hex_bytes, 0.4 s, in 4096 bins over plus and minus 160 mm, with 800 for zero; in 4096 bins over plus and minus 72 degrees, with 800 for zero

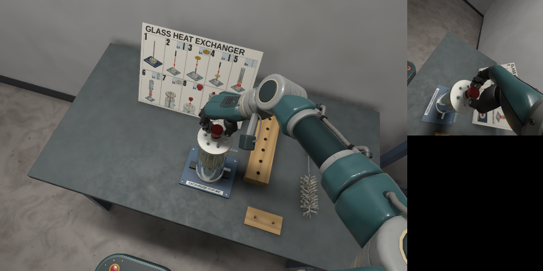R 60 600 323, 0 100 0, -88 0 47, 24, tips 14 27 124, 24 66 125, 6 68 125, -10 43 56, -22 42 51. Base. Camera 918, 4 89 46, 100 -4 0

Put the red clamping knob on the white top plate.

80580D80A8027F9AA1E65800800800800800800800800800800800800800800800800800800
